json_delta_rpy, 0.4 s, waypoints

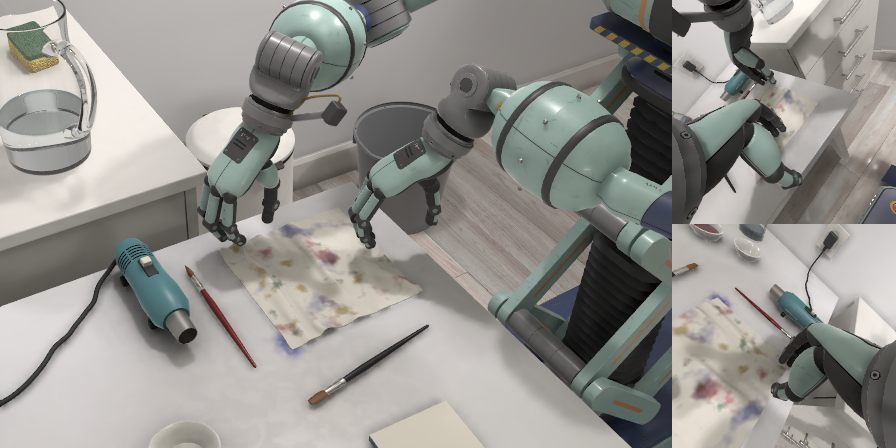R 667 -142 40, -16 -2 -99, 97 16 -16, 35, tips 15 23 124, 21 71 125, 4 75 125, -13 72 121. L 499 -48 42, -11 6 -99, -91 39 12, 70, tips 15 -4 124, 21 -89 125, 4 -89 125, -12 -91 122. Camera 1090 647 786, -44 -63 -64, -84 54 5

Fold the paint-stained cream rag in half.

{"right": {"position": {"x": -25.7, "y": 0.3, "z": 10.9}, "rotation": {"roll": 0.6, "pitch": -4.4, "yaw": -1.8}, "grip": 0.38, "thumb": {"thumb_x": -0.3, "thumb_y": -2.0, "thumb_z": 1.2}, "index": {"index_x": 0.0, "index_y": 1.2, "index_z": 0.0}, "middle": {"middle_x": 0.0, "middle_y": -1.1, "middle_z": -0.1}, "ring": {"ring_x": 0.0, "ring_y": 0.2, "ring_z": 0.0}}, "left": {"position": {"x": 63.3, "y": 40.2, "z": 12.6}, "rotation": {"roll": -1.3, "pitch": -3.0, "yaw": 11.1}, "grip": 0.49, "thumb": {"thumb_x": 0.0, "thumb_y": -8.6, "thumb_z": 0.1}, "index": {"index_x": 0.0, "index_y": 9.9, "index_z": 0.0}, "middle": {"middle_x": 0.0, "middle_y": 9.7, "middle_z": 0.0}, "ring": {"ring_x": 0.0, "ring_y": 14.2, "ring_z": 0.0}}}
